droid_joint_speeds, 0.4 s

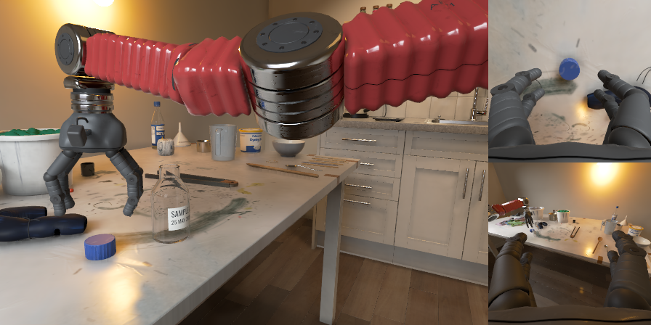R joints 33 14 6 126 81 -80 65, 494 -101 333, 40 91 -7, 92 -40 3, 126, tips 18 -74 147, 18 74 147, -18 74 147, -18 -74 147. L joints 49 68 -10 43 -128 99 42, 402 798 87, 2 2 -100, 15 99 3, 86, tips 18 51 146, 18 -51 146, -18 -51 146, -18 51 147. Torso joints 376. Camera -159 709 260, 95 -26 -19, -27 -96 1

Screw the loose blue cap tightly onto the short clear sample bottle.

[0.00, 0.00, 0.00, 0.00, 0.00, 0.00, 0.00, 0.00, 0.000, 0.000, 0.000, 0.000, 0.000, 0.000, 0.000, 0.000, 0.000, 0.000, 0.000, 0.000, -0.03, -0.02, 0.00, -0.03, 0.01, -0.05, -0.01, 0.41, 0.000, -0.020, 0.000, 0.000, 0.016, 0.000, 0.000, 0.016, 0.000, 0.000, -0.012, 0.000, 0.000]
